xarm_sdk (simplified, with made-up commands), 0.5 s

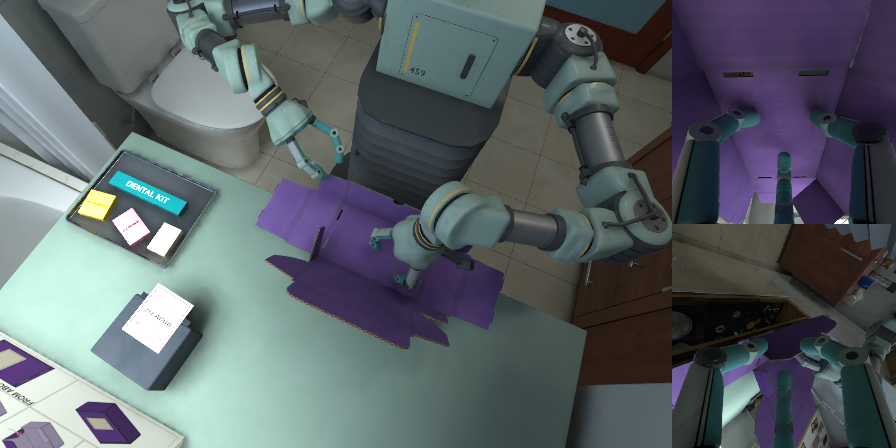R 377 -146 62, 25 79 -55, 7 56 83, 43, tips 0 -30 146, 26 15 146, -26 15 147. L 486 52 22, -1 -18 -98, 90 43 -9, 64, tips 0 41 146, 34 -20 146, -35 -20 147. Base. Camera 770 7 745, -38 -11 -92, -38 93 4
right.set_servo_cartesian([377.1, -146.0, 62.0, 123.8, 4.6, 165.7])
right.set_gripper_position(260)
right.move_thumb(0.0, -29.7, 146.3)
right.move_index(26.0, 14.5, 146.5)
right.move_middle(-25.8, 14.8, 146.5)
left.set_servo_cartesian([485.8, 51.6, 21.6, -174.9, 9.4, 116.6])
left.set_gripper_position(384)
left.move_thumb(0.0, 41.4, 146.5)
left.move_index(34.0, -19.6, 146.4)
left.move_middle(-34.6, -19.6, 146.9)
base.move(0.0, 0.0, 0.0)

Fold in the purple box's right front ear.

right.set_servo_cartesian([431.1, -105.3, 71.3, 125.7, -0.6, 168.5])
right.set_gripper_position(264)
right.move_index(26.3, 14.6, 146.5)
right.move_middle(-26.1, 14.9, 146.6)
left.set_servo_cartesian([484.7, 52.6, 12.2, -174.5, 9.7, 116.7])
left.set_gripper_position(456)
left.move_thumb(0.0, 40.3, 147.0)
left.move_index(49.7, -28.4, 148.5)
left.move_middle(-34.9, -19.8, 147.0)
base.move(0.0, 0.1, 0.0)
